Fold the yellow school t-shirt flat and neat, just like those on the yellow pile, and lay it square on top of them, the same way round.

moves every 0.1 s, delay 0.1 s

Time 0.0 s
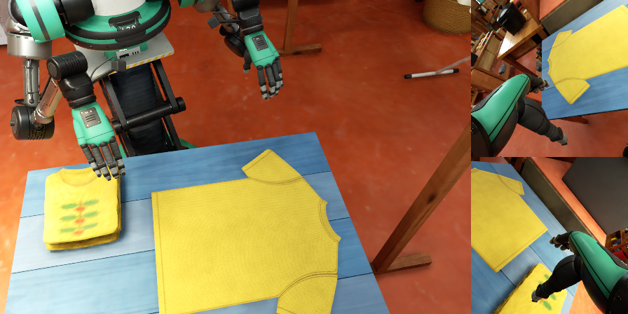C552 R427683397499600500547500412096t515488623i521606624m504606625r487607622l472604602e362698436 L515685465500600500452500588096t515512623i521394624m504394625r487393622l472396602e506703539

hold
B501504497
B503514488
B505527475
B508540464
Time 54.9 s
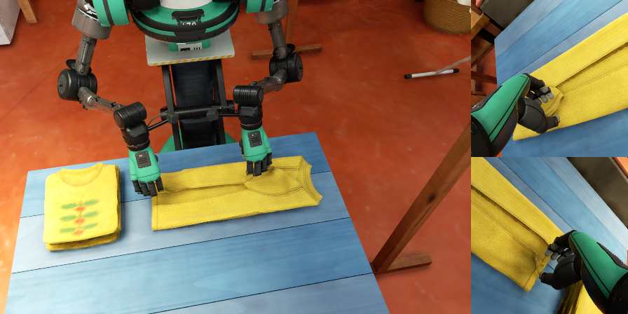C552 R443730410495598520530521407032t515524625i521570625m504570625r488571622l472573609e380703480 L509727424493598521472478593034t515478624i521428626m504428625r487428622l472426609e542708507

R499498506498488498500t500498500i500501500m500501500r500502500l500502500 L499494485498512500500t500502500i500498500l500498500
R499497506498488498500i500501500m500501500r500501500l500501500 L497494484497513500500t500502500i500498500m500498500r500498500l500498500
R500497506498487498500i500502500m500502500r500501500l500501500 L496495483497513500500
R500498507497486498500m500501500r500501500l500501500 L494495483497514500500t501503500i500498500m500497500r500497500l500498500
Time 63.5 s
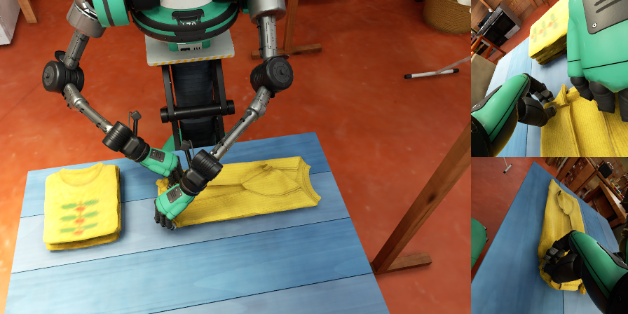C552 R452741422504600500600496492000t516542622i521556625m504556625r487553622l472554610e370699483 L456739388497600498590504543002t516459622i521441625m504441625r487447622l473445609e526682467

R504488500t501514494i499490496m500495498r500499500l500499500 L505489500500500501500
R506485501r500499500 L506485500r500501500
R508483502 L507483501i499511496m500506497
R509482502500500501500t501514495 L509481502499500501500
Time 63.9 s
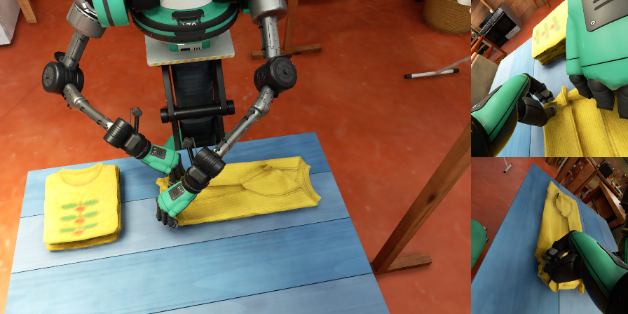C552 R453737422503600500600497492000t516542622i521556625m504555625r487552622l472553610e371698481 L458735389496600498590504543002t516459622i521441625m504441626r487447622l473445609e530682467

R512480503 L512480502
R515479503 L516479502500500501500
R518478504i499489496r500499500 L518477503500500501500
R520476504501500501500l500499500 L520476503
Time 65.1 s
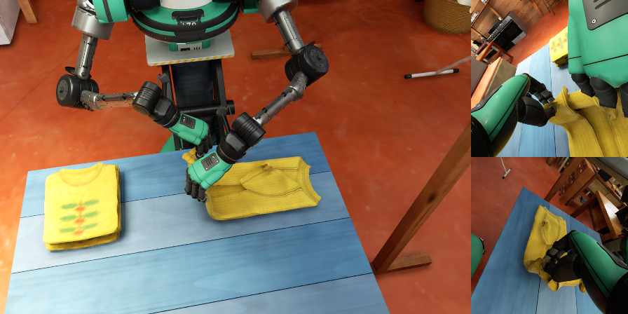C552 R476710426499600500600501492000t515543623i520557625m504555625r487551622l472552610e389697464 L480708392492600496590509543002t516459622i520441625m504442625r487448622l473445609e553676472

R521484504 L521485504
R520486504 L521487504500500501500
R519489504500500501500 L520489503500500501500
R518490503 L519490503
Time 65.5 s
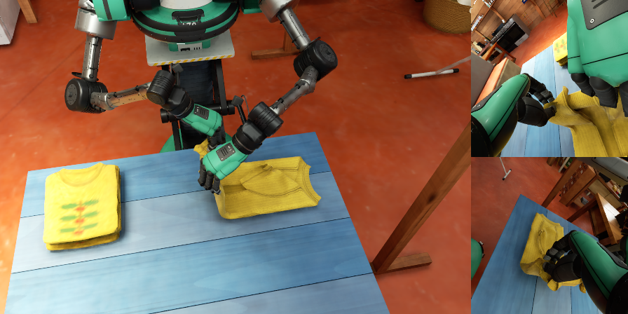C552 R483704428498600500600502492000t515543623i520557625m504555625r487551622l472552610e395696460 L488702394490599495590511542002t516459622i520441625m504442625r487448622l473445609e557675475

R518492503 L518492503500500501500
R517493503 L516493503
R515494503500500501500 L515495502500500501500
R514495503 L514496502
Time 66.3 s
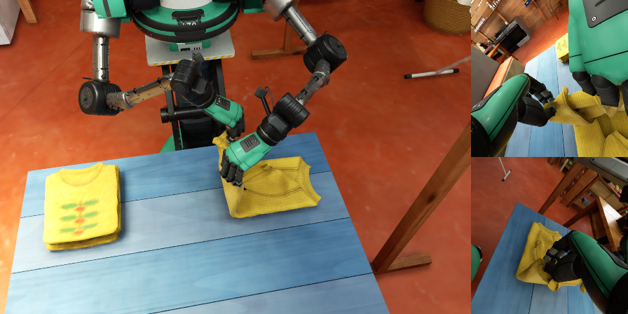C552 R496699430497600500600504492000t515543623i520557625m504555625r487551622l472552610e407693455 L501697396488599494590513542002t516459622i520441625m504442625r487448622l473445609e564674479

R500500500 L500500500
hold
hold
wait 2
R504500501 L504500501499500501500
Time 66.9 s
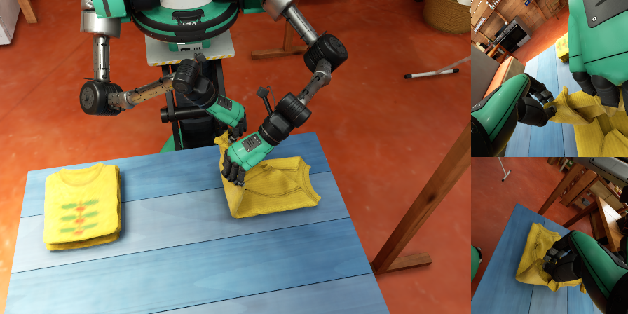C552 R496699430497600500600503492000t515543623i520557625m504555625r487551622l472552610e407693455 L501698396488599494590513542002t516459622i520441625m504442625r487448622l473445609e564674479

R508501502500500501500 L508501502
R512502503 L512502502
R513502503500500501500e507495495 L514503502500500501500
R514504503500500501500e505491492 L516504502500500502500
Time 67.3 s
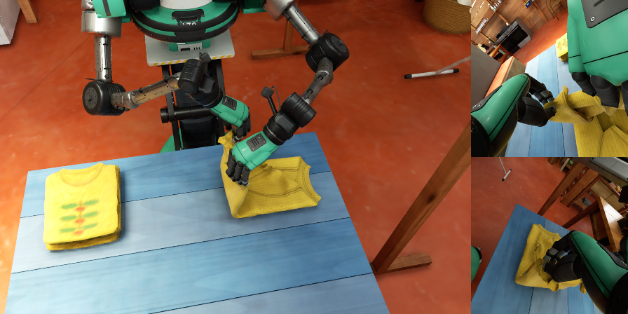C552 R500700431495600501600505492000t515543623i520557625m504555625r487551622l472552610e410692454 L505698397487599494589515542002t516459622i520441625m504442625r487448622l473445609e566674482

R515505503e503488489 L516505503
R517506503500500501500e505488490 L517506503499500501500
R518507503e509491493 L518508503499500501500
R520508504500500501500 L520508503499500502500
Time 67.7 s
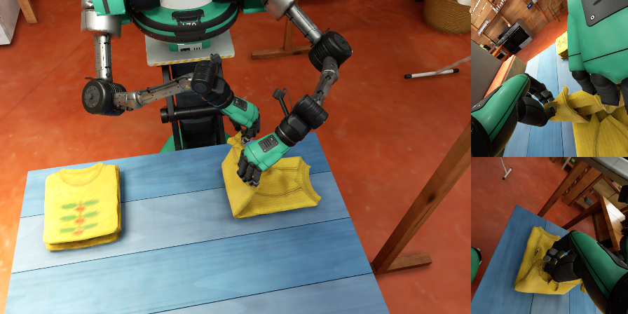C552 R506702432494600500599506492000t515543623i520557625m504555625r487551622l472552610e411688451 L511700397485599493589517542002t516459622i520441625m504442625r487448622l473445609e568675485

R520510504 L521510504
R521512504500500501500 L522513504499500502500
R522516504 L522516503e508501511
R523518505500501501500 L522519503500500502500
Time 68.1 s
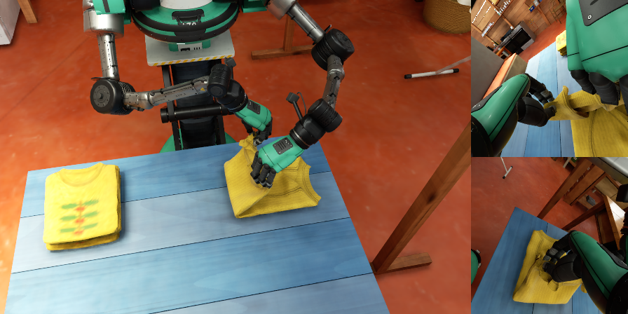C552 R514707433492600501599508492000t515543623i520557625m504555625r487551622l472552610e417687451 L519705399482598491589520542002t516459622i520441625m504442625r487448622l473445609e571676489

R522520505500500501500 L522520503
R521520504500500501500 L521521504499500502500
R520520504500500501500 L520520504
R518519504500500501500 L519520503499500501500
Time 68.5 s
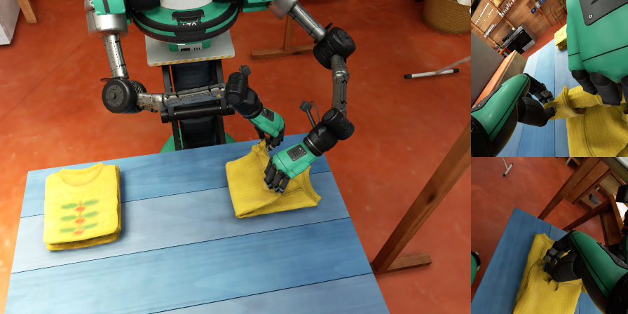C552 R524716435490599501599510492000t515543623i520557625m504555625r487551622l472552610e426688453 L529714400480597490588522541002t516459622i520441625m504442625r487448622l473445609e573678494

R517519504500500501500e512496501 L517519503499500502500
R515519503e509492497 L516518502
R514517503500500501500e508489495 L515518502
R512517503e508490495 L512517502500500501500
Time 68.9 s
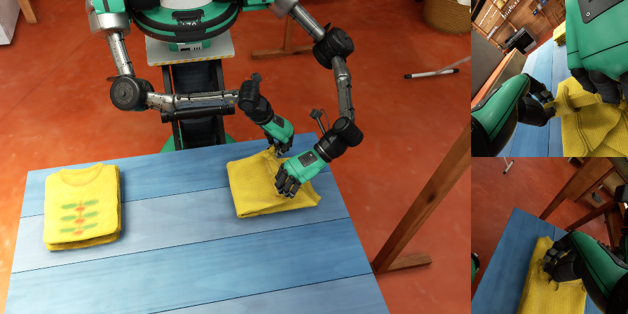C552 R530723437488599501599512492000t515543623i520557625m504555625r487551622l472552610e430686453 L535721401478597489588525541002t516458622i520441625m504441625r487448622l473445609e573680496

R511516502500501501500e508490495 L511516502499500501500
R510515502e508490496 L510515502499500501500
R509513502500500501500e508490496 L509513502499500501500
R507512502e507492498 L508512501
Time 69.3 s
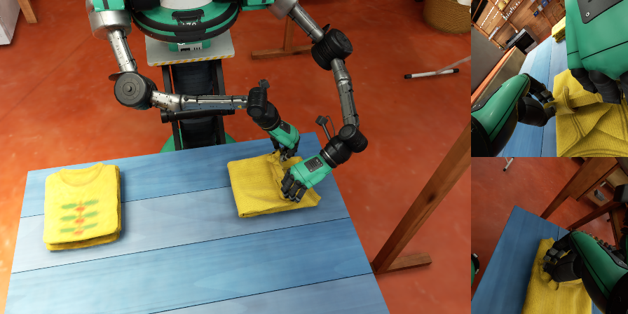C552 R534729437487599501599513492000t515543623i520557625m504555625r487551622l472552610e434682451 L539728402476596489587526541002t516458622i520441625m504441625r487448622l473445609e572682497

R506510502e506495499 L506511501500500501500
Re503497500 L503506501
R501502500 L501502501
hold
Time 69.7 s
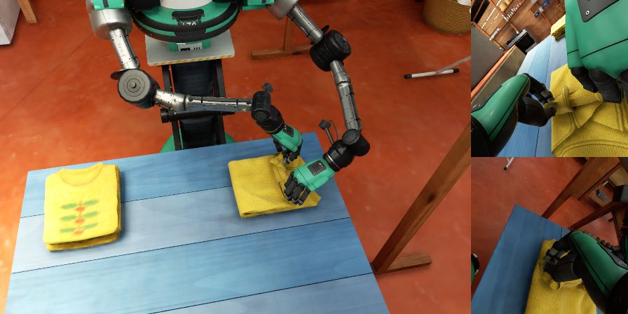C552 R536733438486599501599514492000t515543623i520557625m504555625r487551622l472552610e436679451 L541731402475596488587528541002t516458622i520441625m504441625r487448622l473445609e571683497

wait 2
Rt501512495i500489496m500496498l500501500 Lt501490496i500510497m500505498
Rt501504498i500495498m500499499r500504500l500504500e500495496 L500500500500500499500t501491497i500509497
R500499501t500494501i501501499m500503500r500508500l500507500 L500499500t500495498i500507498m500503499r500498500l499498500
Rt499492502i500502500m500504501r500508500l500508500e500492495 L500499500501500499500t500503500i500501499m501500499r500494500l499494500
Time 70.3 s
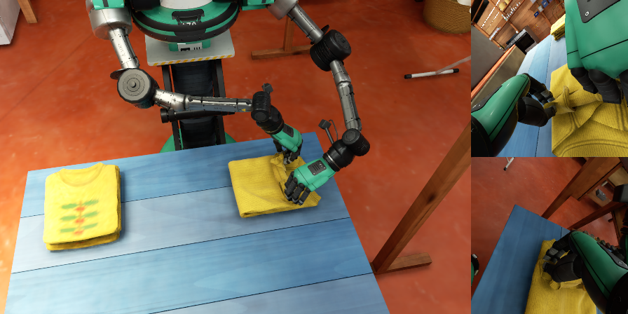C552 R536733438486599501599514492000t515542623i521557625m504556625r487554621l472556609e436678450 L541731402476596488587527541003t516459623i521441625m503441626r487448622l473445609e572682497

Rt499488502i500507500m500508501r500509500 L500498500t499510502i500496500m501496500r500489500l499490500
Rt500493501i500504500m500504500r500504500l500505500e501492495 L500499500500500499500t499508502i500497500m500498500r500493500l500494500
R500499500t500493500i500506500m500506500r500507500l501507500 L500499500500500499500t499512501i500492500m500493500r500491500l500493500
Rt500498500i500502500m500501500r500502500l500504500e500492495 L500498500501500498500t500504500i500497500m500498500r500497500l501497500
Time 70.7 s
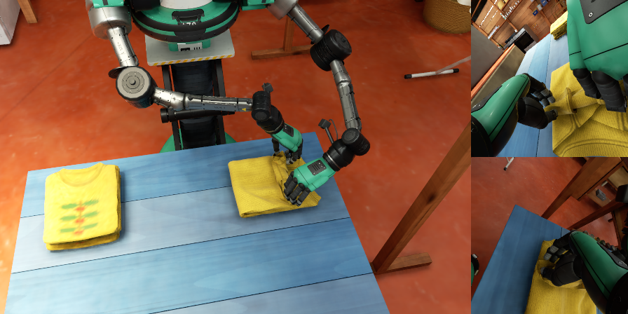C552 R536733438486599501599514492015t515532624i521561625m504562625r487561621l472562610e436676449 L542731402477597489588526541013t515467624i521439625m504439625r487438622l472437609e572682497

R500498500t500495500i500505500m500505500r500506500l500506500 L499497500501500497500t500506500i500494500m500494500r500494500l500493500
R499497500500500499500t500498500i500502500m500502500r500502500l500503500 L499497500501500496500t500501500i500498500m500498500r500498500l500497500
R497496500500500498500t500496500i500504500m500504500r500505500l500505500 L498496500502500496500t500504500i500496500m500495500r500496500l500495500
R495494500500500497500r500502500l500502500e490496494 L497494499503500495500t500502500i500498500m500498500l500498500
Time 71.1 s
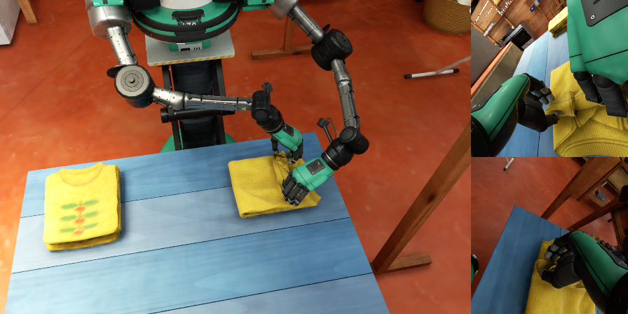C552 R536732438488599501599512492024t515528624i521566625m504566625r487567621l472569610e435674447 L541730402482598491589520542025t515473624i521433625m504433625r487433622l472431609e572681496

R493492500500500497500t500496500i500504500m500504500r500504500l500504500 L496492499503500494500t500504500i500497500m500497500r500496500l500497500
R491490499500500497500t500498500i500502500m500502500r500502500l500502500 L496491499503500493500i500498500m500498500l500498500
R491490499500500498500t500497500i500503500m500503500r500503500l500503500 L495490499503500493500t500503500i500498500m500497500r500497500l500497500
R491490498500500498500 L495491499503499494500m500498500
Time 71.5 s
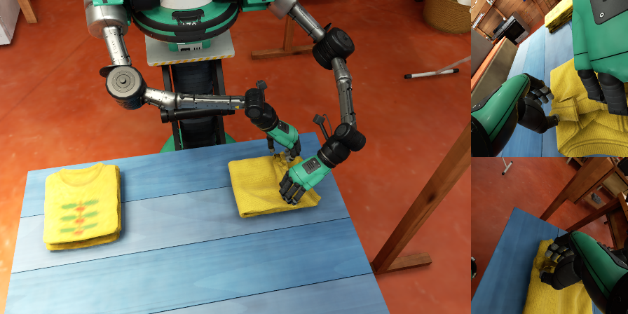C552 R534729437491600501599509492030t515524624i521569625m504570625r487570622l472572610e431673445 L540727402489599495590512542031t515476624i521430625m504430625r487429622l472428609e573679495

R494493499 L497494499i500499500
L499497500500500499500
R500500501500500500500
R500500500
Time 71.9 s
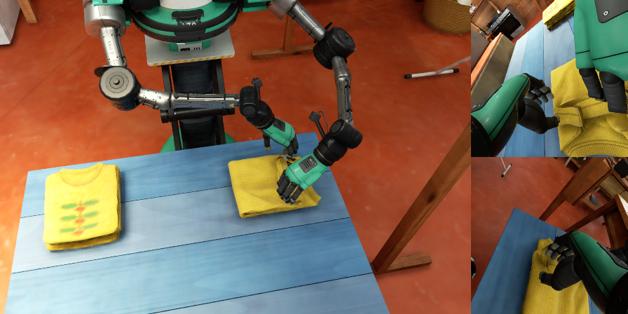C552 R532726437493600501599507492033t514523624i521571625m504571625r487572622l472573610e427673444 L539725402494600497590507543034t514478624i521429625m504429625r487428622l472426609e573678493

hold
hold
hold
hold
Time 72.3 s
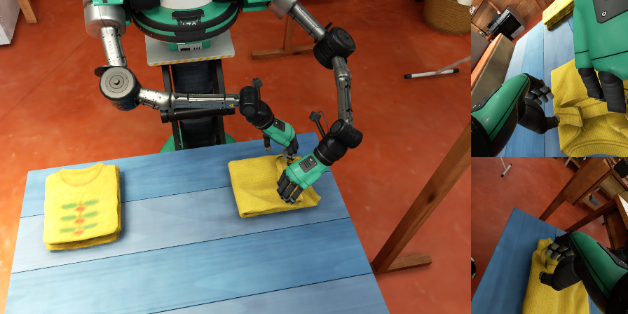C552 R532726437493600501599507492033t514523624i521571625m504571625r487572622l472573610e427673444 L539725402494600497590507543034t514478624i521429625m504429625r487428622l472426609e573678494

hold
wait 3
R499500500 L499500500501500499500
R492500500500500499500 L498504502502500496500
R483500499500500498500 L496508504503501494500
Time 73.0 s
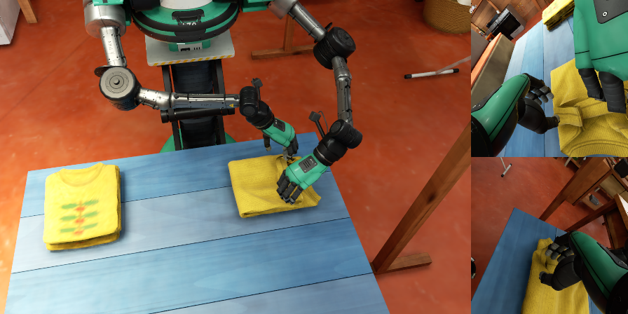C552 R531727437493600501599507492033t514523624i521571625m504571625r487572622l472573610e426673444 L539726402495600498590505543034t514478624i521429625m504429625r487428622l472426609e573678493

R479499498500499497500 L495510506504501492500
R479499498500499497500 L495509505504502491500
R482500498500499497500 L497510504504502491500
R485500498 L499510503503502492500
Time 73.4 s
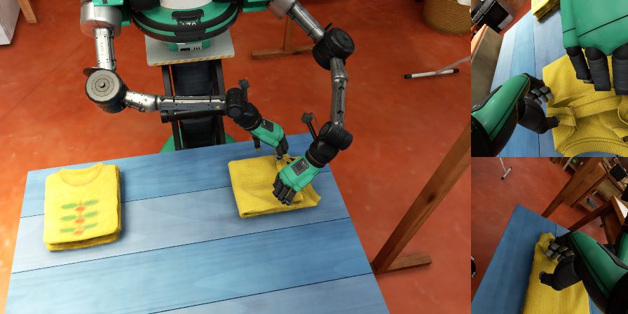C552 R523726436498600500600502493033t514523624i521571625m504571625r487572622l472573610e416675443 L538730404507600503591492541034t514478624i521429625m504429625r487428622l472426609e572677491

R488500497500499498500 L500510502503502492500
R490500496 L501509503503502492500
R491501494 L503506503503502494500
R493501494500499501500e495496498 L505502503502501496500
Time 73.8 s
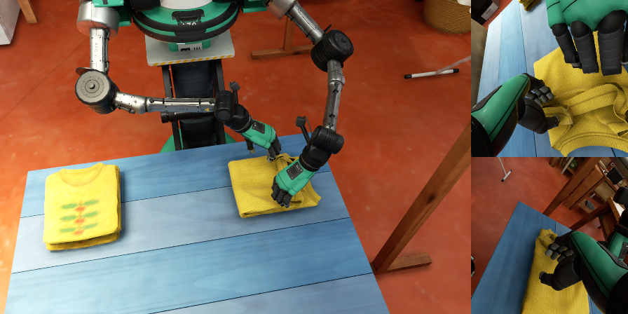C552 R519727435499600500600501494033t514523624i521571625m504571625r487572622l472573610e412675443 L539733405517598507591482538034t514478624i521429625m504429625r487428622l472426609e571677489

R494502494e497495498 L509500502
R495503493500499501500 L512500503
R496504492500499501500 L514500503
R498504493500499501500 L515500503
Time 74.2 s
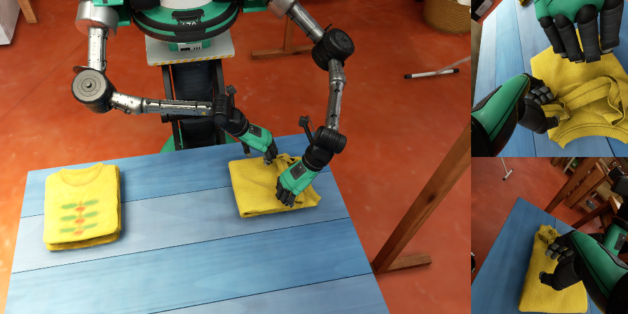C552 R516728432498600500600502495033t514523624i521571625m504571625r487572622l472573610e410674442 L543734406519598508590479537034t514478624i521429625m504428625r487428622l472426609e571676490

R500504493500499501500 L516500502
R501504494500499502500 L517500503
R503506494500498502500 L517500503
R505507493500498503500 L517499503
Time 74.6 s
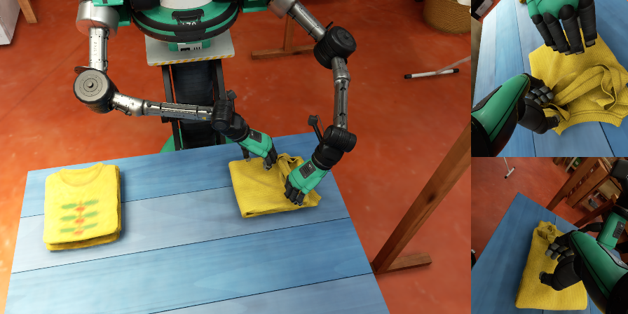C552 R516730429496600500600504497033t514523624i521571625m504571625r487572622l472573610e411674442 L549734407519598508590479537034t514478624i521429625m504428625r487428622l472426609e573676491

R507509492500499503500 L515500502
R508509491500499503500 L515500502
R508509492500499503500 L515500502
R509508492500499504500 L515500503
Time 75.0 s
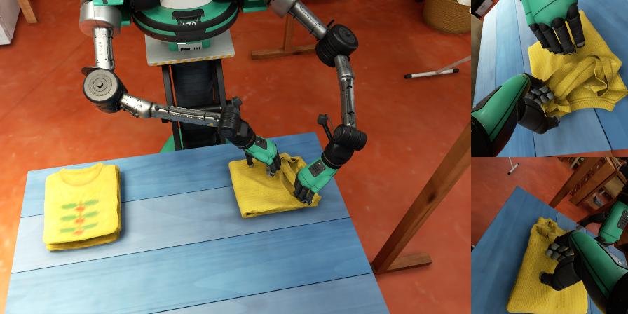C552 R519734425491600501600509499033t514523624i521571625m504571625r487572622l472573610e418674443 L556734408519598508590480537034t514478624i521429625m504428625r487428622l472426609e574675493

R509505494499499503500 L515500503
R508503496499499502500 L515500503
R509501499 L514500502
R510500500 L514500502
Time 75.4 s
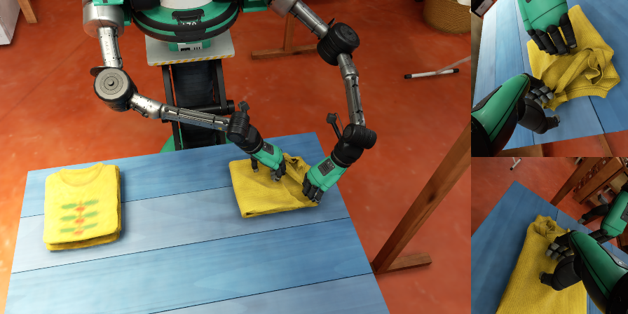C552 R523736424488599500599512500033t514523624i521571625m504571625r487572622l472573610e425674444 L562734409519598508590479537034t514478624i521429625m504428625r487428622l472426609e575674494

R512500502500500499500 L514500503
R513500502 L514499503e505495503
R514500503500500499500 L513498504499498501500
R515499503 L513495504498497503500
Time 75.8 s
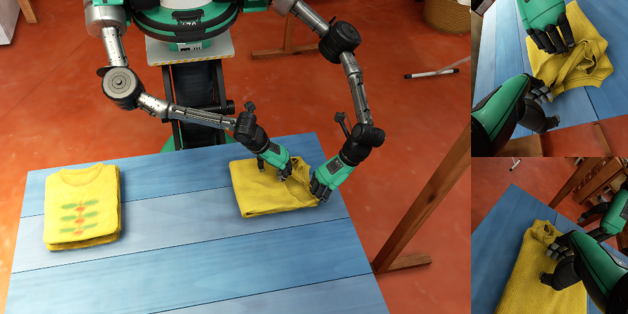C552 R527736424488599500599512500033t514523624i521571625m504571625r487572622l472573610e428674444 L567734410519598508590480538034t514478624i521429625m504428625r487428622l472426609e576673495

R515499504 L512492504498496504500
R514500504500500499500 L512489504498495504500
R513500503 L511489504498495504500
R513500503500500499500 L511489504498495504500
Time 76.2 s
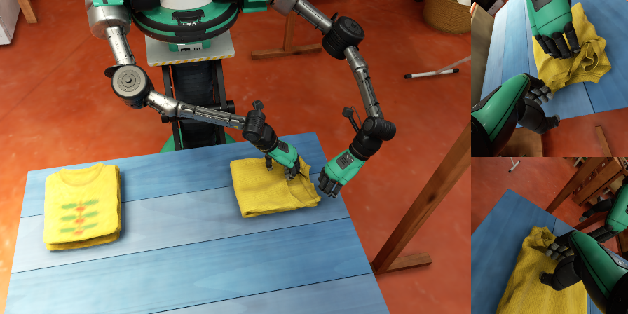C552 R533736426489599500599511500033t514523624i521571625m504571625r487572621l472573610e434674446 L572731412513599506589486544034t514478624i521429625m504428625r487428622l472426609e579672498

R514500503500500498500 L509489504498494504500
R514500503 L508489504498493504500
R515500503499500498500 L506490504498492504500
R514500503499500498500 L507491505497491503500
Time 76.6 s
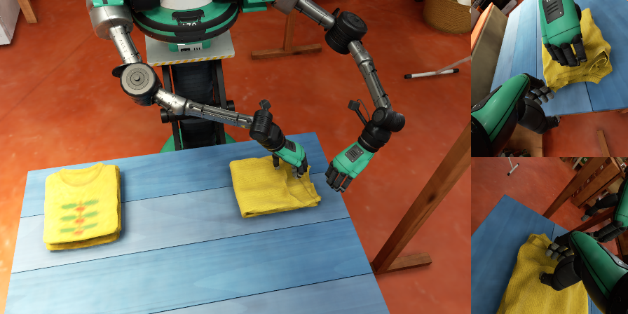C552 R539736427491600501600509500033t514523624i521571625m504571625r487572621l472573610e439674448 L575727413507600504585492551034t514478624i521429625m504428625r487428622l472426609e581671502

R513501503 L506491505497490503500
R512500502500500498500 L506491505497490503500
R510500501 L506490504497490504500
R508499501500500498500e506496502 L506491505497490504500
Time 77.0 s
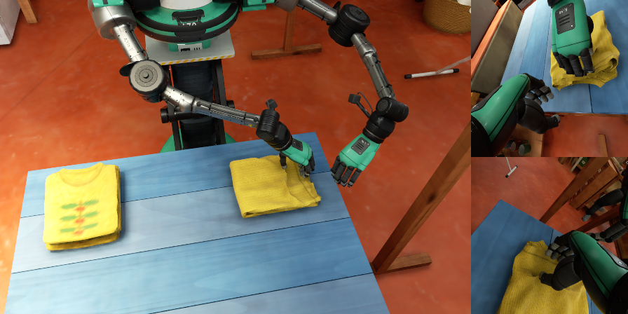C552 R545736428493600500600507500033t514523624i521571625m504571625r487572621l472573610e445673452 L578722415502600500577499564034t514478624i521429625m504428625r487428622l472426609e585668510

R505498500500500498500e502495499 L504491505497490503500
R503495499500499497500e499495497 L503491505497490503500
R501492499500499497500e496495496 L503490505497490503500
R501488500e495492495 L503491505497490504500
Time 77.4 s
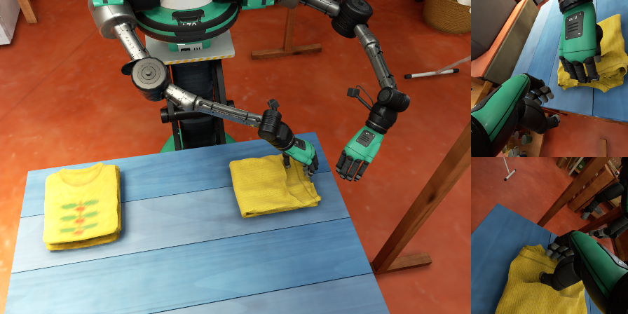C552 R546735428496600500600504501033t514523624i521571625m504571625r487572621l472573610e446672451 L579719417498600496568504573034t514478624i521429625m504428625r487428622l472426609e587666516

R501485500500500498500 L502491505497490504500
R500485499500499497500 L501492505497491503500
R500489499 L500495504498494502500
R500495500
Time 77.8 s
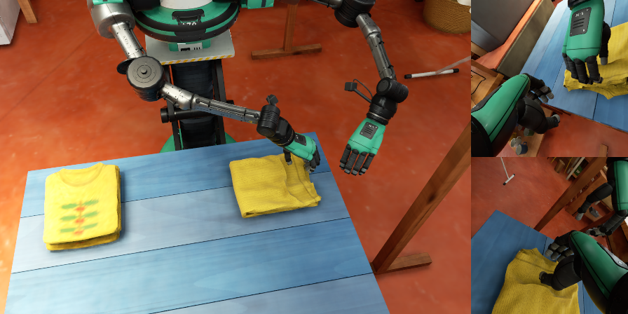C552 R547729427500600500600500502033t514523624i521571625m504571625r487572621l472573610e443669449 L580716419494599491557510582034t514478624i521429625m504428625r487428622l472426609e589661523

L500499500
hold
hold
R495499497t501497500i500503500m500503500r500503500l500503500
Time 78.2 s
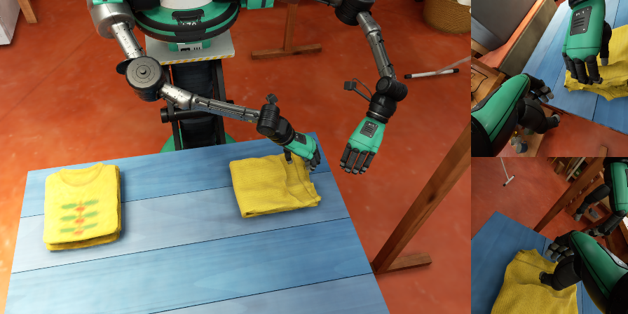C552 R547729428500600500600500502033t514523624i521571625m504571625r487572621l472573610e443669449 L580716419494599491557511582034t514478624i521429625m504428625r487428622l472426609e589660523

R490498494500499499500m500502500
R487498492500498499500t500495500i500505500m500505500r500505500l500505500
R487498492500497499500t500497500i500502500m500502500r500502500l500502500
R488498493t500494500i500505500m500505500r500505500l500505500
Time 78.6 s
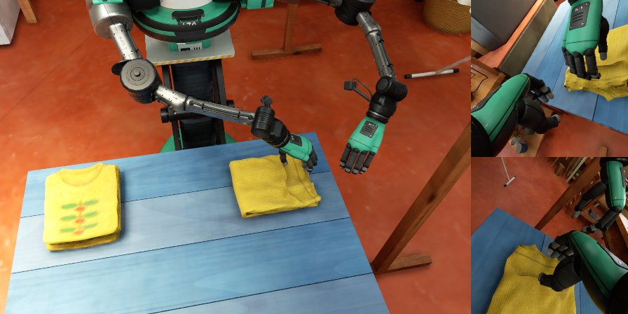C552 R543729425501600500600499504041t515519624i521575625m504575625r487576622l472577610e440670447 L580716419494599491557511582034t514478624i521429625m504428625r487428622l472426609e589660523

R488499494500498500500t500498500i500502500m500502500r500502500l500502500e490496494
R489499494500497500500t500494500i500506500m500506500r500506500l500506500e491496494
R489499493500497499500t500498500i500502500m500502500r500502500l501502500e491498495
R489500494501498499500t500494500i500506500m500506500r500506500l501505500
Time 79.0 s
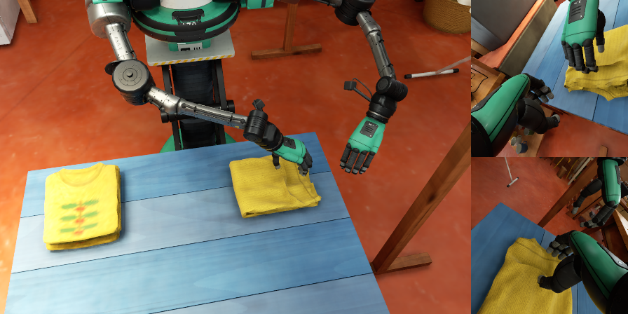C552 R538728422502600500600498508052t515514624i521580625m504580626r487581622l472583610e435669445 L580716419494599491557511582034t514478624i521429625m504428625r487428622l472426609e589661523

R490499494500498499500t500498500i500502500m500502500r500501500l500501499
R490500495500498499500t500493500i500506500m500507500r500506500l501503500
R491499496500498499500t500498500i500501500m500501500r500501500l500502500
R491500495501498500500t500493500i500506500m500506500r500507500l501504500
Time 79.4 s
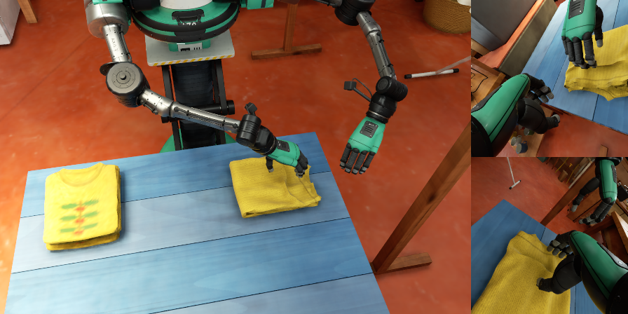C552 R534728420503600500599497511062t515508624i521585625m504586626r487585622l473587610e431670444 L580716419494599491557511582034t514478624i521429625m504428625r487428622l472426609e589660523

R491500496500498500500t500498500i500502500m500501500r500502500l500503500
R491501496500498500500t500493500i500507500m500507500r500507500l500507498
R491501496500498499500t500498500i500502500m500502500r500502500l499503499
R491502496t500493500i500507500m500507500r500507500l499507497
